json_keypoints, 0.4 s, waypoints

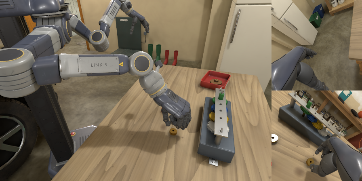R 406 -580 43, 1 -1 -100, 74 -67 2, 19, tips 15 23 124, 15 70 125, 6 43 74, -10 40 66, -21 39 60. L 542 133 186, 0 0 -100, -100 0 0, 96, tips 15 12 123, 21 -106 124, 4 -106 125, -13 -107 122, -28 -104 102. Base. Camera 174 -912 429, 25 81 -53, 95 -32 -5
{"right": {"points": [404.6, -578.4, 163.4, 391.8, -566.6, 43.1, 420.7, -592.8, 43.8], "thumb": [15.1, 22.9, 124.4], "index": [15.4, 70.3, 125.2], "middle": [5.9, 43.5, 74.4], "ring": [-9.6, 40.3, 66.2], "little": [-21.2, 38.6, 59.5]}, "left": {"points": [542.0, 132.9, 306.4, 483.6, 133.2, 186.6, 599.6, 133.2, 186.3], "thumb": [15.1, 12.0, 123.1], "index": [21.1, -105.7, 124.2], "middle": [4.0, -106.2, 125.3], "ring": [-12.5, -106.9, 121.5], "little": [-28.1, -104.4, 102.2]}, "base": [0.0, 0.0, 0.000]}

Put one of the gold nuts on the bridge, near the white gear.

{"right": {"points": [399.3, -574.1, 136.1, 386.5, -562.2, 15.7, 415.6, -588.8, 16.5], "thumb": [15.2, 22.7, 124.6], "index": [15.3, 70.6, 125.5], "middle": [6.0, 43.5, 73.9], "ring": [-10.2, 40.3, 65.9], "little": [-21.0, 38.6, 59.5]}, "left": {"points": [542.0, 132.7, 306.4, 483.7, 133.1, 186.6, 599.7, 133.1, 186.2]}, "base": [-0.1, 0.2, 0.000]}
